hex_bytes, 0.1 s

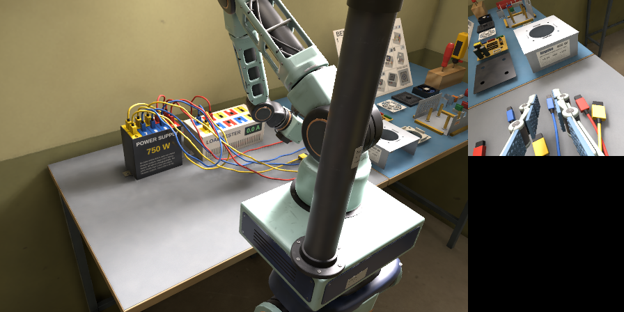R 300 655 1064, 75 59 29, 37 -1 -93, 26. Base. Camera 717, 2 55 83, 100 -4 0

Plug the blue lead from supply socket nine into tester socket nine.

7CD810846803836809D04800800800
